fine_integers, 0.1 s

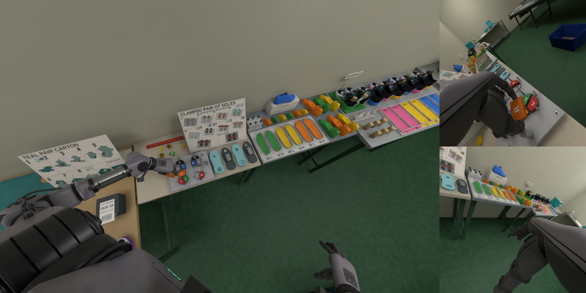R 296 -372 251, 0 0 -100, 100 0 0, 96, tips 15 -12 123, 26 105 124, 5 106 125, -16 106 122, -40 102 103. L 261 393 123, -1 0 -100, -61 80 0, 27, tips 15 -16 124, 23 -73 126, 5 -43 68, -12 -41 61, -27 -38 55. Base. Head 32 64. Camera 212 33 949, 37 23 -90, 53 -85 0
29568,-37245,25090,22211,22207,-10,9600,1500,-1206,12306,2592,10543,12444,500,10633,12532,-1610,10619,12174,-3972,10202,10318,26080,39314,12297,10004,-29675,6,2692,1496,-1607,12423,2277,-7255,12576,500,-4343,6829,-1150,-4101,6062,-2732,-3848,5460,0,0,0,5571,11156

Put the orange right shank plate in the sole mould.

29614,-37276,25105,22209,22219,0,9600,1499,-1201,12307,2591,10539,12445,500,10631,12533,-1610,10615,12175,-3972,10200,10320,30315,36588,11824,11267,-29314,-20,1219,1585,-2137,12366,2283,-6773,12497,500,-4342,6852,-1136,-4058,6085,-2709,-3855,5452,-6,10,-2,5569,11157
